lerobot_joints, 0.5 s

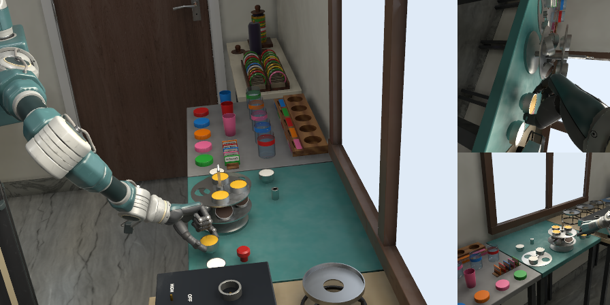R joints 66 80 -125 111 -39 -42 68, 434 -390 847, 50 -55 -67, 74 67 -1, 29, tips 15 16 124, 15 74 125, 7 45 63, -10 43 56, -22 42 51. Torso joints 784. Base. Camera 125 -1631 1745, 26 85 -46, 94 -34 -9
{"j1.pos": 66.4, "j2.pos": 79.8, "j3.pos": -124.9, "j4.pos": 111.2, "j5.pos": -39.3, "j6.pos": -41.9, "j7.pos": 68.0, "grip.pos": 30, "thumb_x.pos": 15.3, "thumb_y.pos": 15.9, "thumb_z.pos": 124.2, "index_x.pos": 15.0, "index_y.pos": 74.3, "index_z.pos": 125.3, "middle_x.pos": 6.6, "middle_y.pos": 45.1, "middle_z.pos": 62.8, "ring_x.pos": -10.3, "ring_y.pos": 43.0, "ring_z.pos": 56.1, "little_x.pos": -22.0, "little_y.pos": 41.9, "little_z.pos": 50.6, "t1.pos": 784.0, "forward.pos": 0.0, "left.pos": 0.0, "turn_left.pos": 0.0}

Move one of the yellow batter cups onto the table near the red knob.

{"j1.pos": 65.7, "j2.pos": 78.1, "j3.pos": -124.8, "j4.pos": 109.6, "j5.pos": -38.5, "j6.pos": -42.2, "j7.pos": 68.1, "grip.pos": 14, "thumb_x.pos": 15.4, "thumb_y.pos": 27.8, "thumb_z.pos": 122.7, "index_x.pos": 16.2, "index_y.pos": 62.3, "index_z.pos": 123.3, "middle_x.pos": 6.6, "middle_y.pos": 45.2, "middle_z.pos": 62.7, "ring_x.pos": -10.6, "ring_y.pos": 42.5, "ring_z.pos": 56.0, "little_x.pos": -21.5, "little_y.pos": 41.5, "little_z.pos": 50.9, "t1.pos": 784.0, "forward.pos": -0.1, "left.pos": 0.1, "turn_left.pos": 0.0}
